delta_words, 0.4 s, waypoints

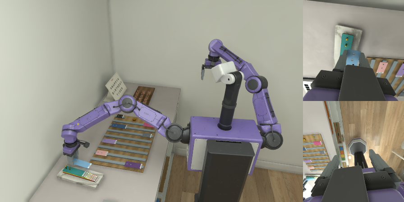R 385 729 1431, 0 100 0, 100 0 -9, 94. L -432 1054 1028, -6 100 2, 30 0 95, 39. Base. Camera 1998, 1 54 84, 100 -1 0

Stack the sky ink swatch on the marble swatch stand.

R right 0 tipaway 0 L left 37 down 14 near 19 tipleft 1 close 6 B500500500
